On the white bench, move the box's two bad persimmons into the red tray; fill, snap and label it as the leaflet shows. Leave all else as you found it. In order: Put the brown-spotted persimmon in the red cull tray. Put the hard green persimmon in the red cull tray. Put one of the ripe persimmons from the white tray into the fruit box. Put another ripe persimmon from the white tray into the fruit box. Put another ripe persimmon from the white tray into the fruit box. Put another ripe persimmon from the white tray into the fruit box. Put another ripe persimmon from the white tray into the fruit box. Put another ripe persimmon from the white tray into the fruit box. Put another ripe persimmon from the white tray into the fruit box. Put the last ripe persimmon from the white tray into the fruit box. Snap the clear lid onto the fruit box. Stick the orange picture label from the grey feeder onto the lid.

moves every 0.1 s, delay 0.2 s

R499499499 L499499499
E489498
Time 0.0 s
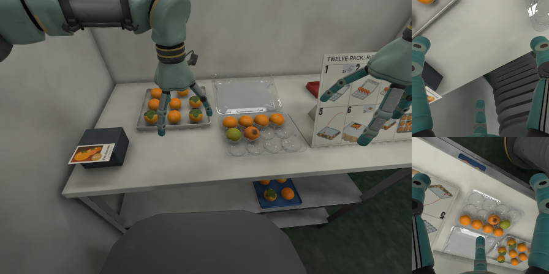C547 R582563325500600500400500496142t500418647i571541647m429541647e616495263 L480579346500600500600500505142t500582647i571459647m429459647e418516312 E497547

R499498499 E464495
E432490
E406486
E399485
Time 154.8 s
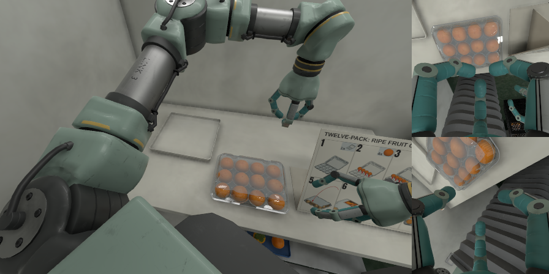C546 R572611298444577530493531405063t500453647i531518647m468518647e632566215 L557584351500600500599500514019t500521633i513492633m486492633e486523349 E539546

R501493496507510520500t500513500i495497500m505497500 L510472509501515500500t500495500i495503500m505503500
R500493496506509520500t500513500i497498500m504498500 L508478507500511500500t500495499i495503499m505503499
R500493497506509518500t500504499i493496498m506496498 L504487505500507500500t500495499i495502499m505503499
R501494498505508516500t500513494i481489490m519489490 L501493502t500495499
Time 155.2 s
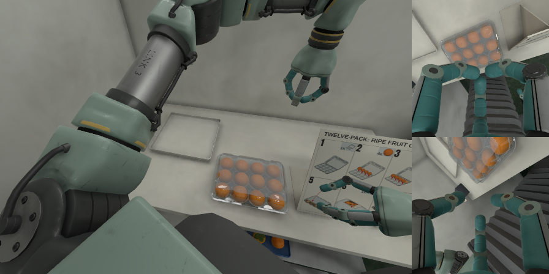C546 R573608297431556545471535411036t500470647i521512647m480512647e631577201 L563571356500600500599500489005t500515633i507496633m492496633e493516343 E539546

R500494498505507514500t500504499i496497498m504498498 Lt500495500i497501499
R499495498504506511500t500513496i489493494m511494494 Lt500495500m503501499
R498496499502504507500t500496503i510506505m490506505 Lt500495500
R499498499t500497502m491505504 Lt500499499i496501498m503501498
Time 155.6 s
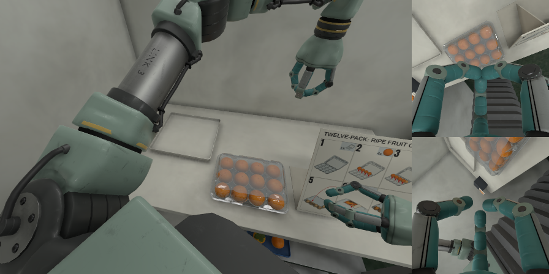C546 R573606297426539554457533416011t500481644i510506642m491505642e629583194 L564569357500600500599500485000t500509633i507497634m493497634e494515342 E539546

Rt500494503 Lt500498498i494503496m506503496
R499499500 Lt500498498
Lt500497498
Lm506503496
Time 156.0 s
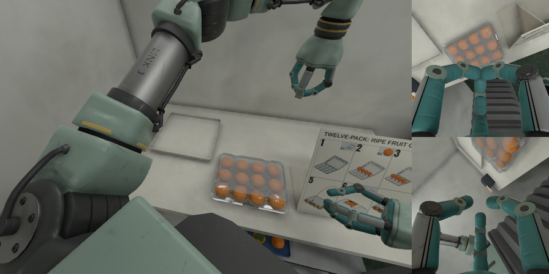C546 R574605296426536557453532418024t500479646i517510646m483510646e629584193 L564569357500600500599500485000t500508633i507497634m493496634e495515342 E539546

hold
R497498500 L497499500
R496498501 L496499500
R495498502
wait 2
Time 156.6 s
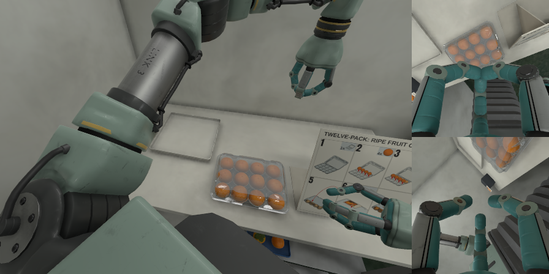C546 R573605297426536557453532418027t500478647i519511646m482511646e629584194 L564569357500600500599500485000t500508633i507497634m494497634e494515342 E539546

hold
hold
B499500503
B498500510
B497499520
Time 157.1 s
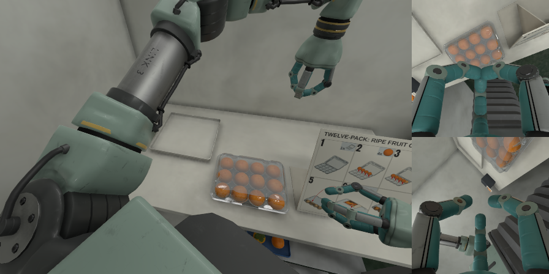C546 R573605297426536557453532418027t500478647i519511646m482511646e629584194 L563569357500600500599500485000t500508633i507497634m494497634e494515342 E539546

B496498529
B494498537
B492498544
B491497552
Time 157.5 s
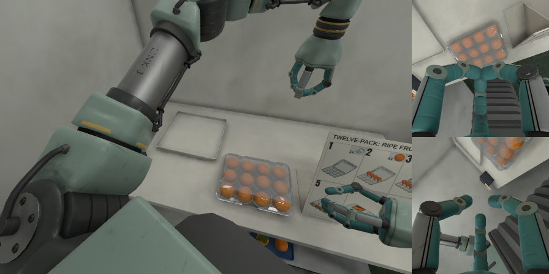C546 R573605297426536557453532418027t500478647i519511646m482511646e629584194 L563569357500600500599500485000t500508633i507497634m494497634e494515342 E539546

B490496559
B489496565
B489496571
B488496575
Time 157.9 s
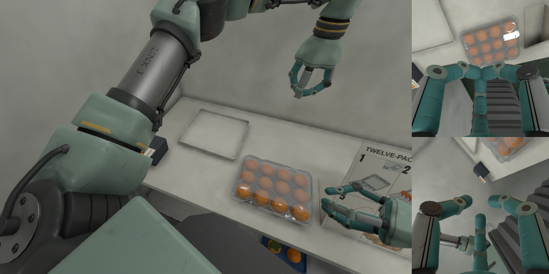C546 R573605297426536557453532418027t500478647i519511646m482511646e630584197 L563569357500600500599500485000t500508633i507497634m494497634e491515341 E539546

B487495578
B486495581
R498498499501500500500 B487495583
B487495583
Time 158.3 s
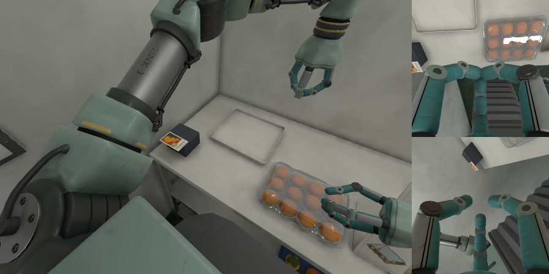C546 R573605297426536556453532418027t500478647i519511646m482511646e629584194 L563569357500600500599500485000t500508633i507497634m494497634e494515342 E539546

R499499499 B486495583
B486495582
L498499499 B487495579
B488495575
